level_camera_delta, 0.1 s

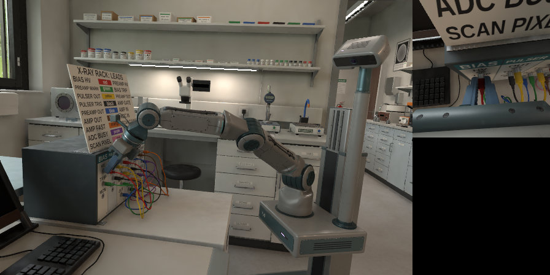R -302 256 905, -57 82 10, 18 0 98, 12. Base. Camera 439, 1 15 99, 100 -6 0

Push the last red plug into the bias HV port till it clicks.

R487500503500499503488
